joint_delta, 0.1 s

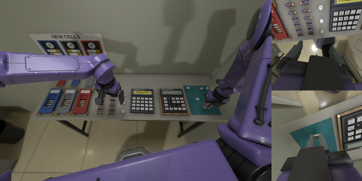R joints 139 12 -42 122 53 -31 128, 316 -491 60, 0 0 -100, 37 93 0, 19. L joints 125 24 61 113 93 80 -157, 408 43 182, 0 0 -100, -50 -87 0, 94. Torso joints 747. Base. Camera 120 -16 649, 55 -12 -83, -21 -98 0

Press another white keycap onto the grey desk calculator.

R515428571549514521531481 L500499500499500500500500 B500500500
